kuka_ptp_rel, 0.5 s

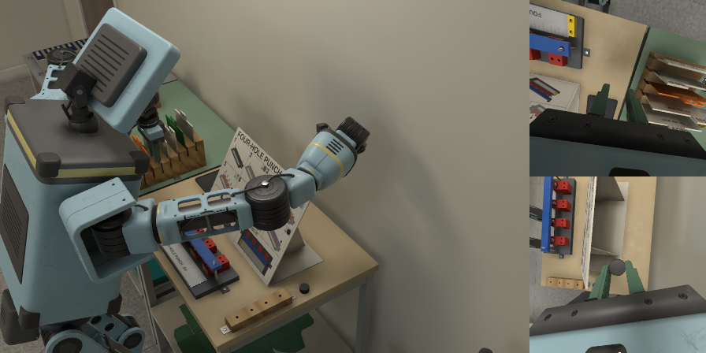R joints 115 29 -91 50 119 -91 97, 623 -214 273, -12 43 -89, 96 27 0, 26. L joints 126 72 -112 137 87 -81 64, 336 297 180, 1 0 -100, 1 100 0, 30. Torso joints 456. Base. Camera -164 -1276 1280, 40 69 -60, 85 -52 -4

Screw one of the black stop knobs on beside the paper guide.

R: PTP_REL {A1 2.23, A2 -9.00, A3 2.12, A4 -0.40, A5 -1.82, A6 -17.18, A7 -28.98}
R: GRIP(0.0)
L: PTP_REL {A1 -0.05, A2 -0.01, A3 -0.05, A4 -0.02, A5 -0.04, A6 0.04, A7 -0.01}
